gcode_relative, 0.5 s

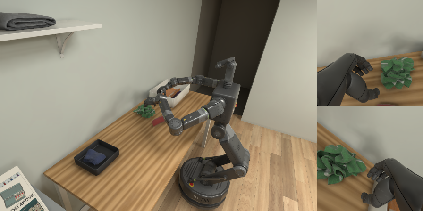R 617 -79 174, 10 0 -99, 99 0 10, 41, tips 15 19 124, 21 75 126, 4 75 125, -13 76 122, -28 78 109. L 577 186 217, 20 -49 -85, -98 -17 -14, 48, tips 15 -16 124, 21 -78 126, 4 -78 125, -13 -79 122, -28 -81 109. Base. Camera -145 1441 1052, 40 -77 -50, -87 -48 5

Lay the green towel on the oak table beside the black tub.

T1 G91 G1 X15.0 Y22.9 Z-23.4 A0.3 B-1.4 C-0.3 S43.4
T1 M100 (thumb) -0.1 -1.5 0.0
T1 M100 (index) 0.0 0.9 0.0
T1 M100 (middle) 0.0 0.9 0.0
T2 G91 G1 X-8.7 Y19.2 Z2.9 A-18.8 B-3.4 C4.5 S51.3
T2 M100 (thumb) -0.1 1.8 0.0
T2 M100 (index) 0.0 -1.9 0.0
T2 M100 (middle) -0.1 -2.6 0.1
T2 M100 (ring) 0.0 -1.9 0.0
T2 M100 (little) 0.9 -0.8 0.0
